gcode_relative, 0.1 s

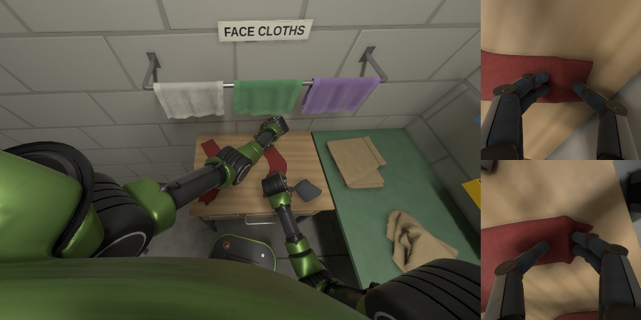R 425 -65 818, 0 0 -100, -97 24 0, 36, tips 0 -27 145, 12 26 146, -12 26 146. L 697 19 818, 0 0 -100, 75 66 0, 36, tips 0 27 145, 12 -26 146, -12 -26 146. Base. Head 14 60. Camera 97 16 1637, 48 12 -87, 24 -97 0

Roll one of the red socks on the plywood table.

T1 G91 G1 X1.1 Y-0.3 Z0.0 A0.0 B0.0 C0.0 S26.6
T1 M100 (thumb) 0.0 1.1 0.0
T1 M100 (index) 0.0 -1.2 0.0
T1 M100 (middle) 0.0 -1.2 0.0
T2 G91 G1 X-0.8 Y-0.5 Z0.0 A0.0 B0.0 C0.0 S28.5
T2 M100 (middle) 0.0 1.8 -0.2
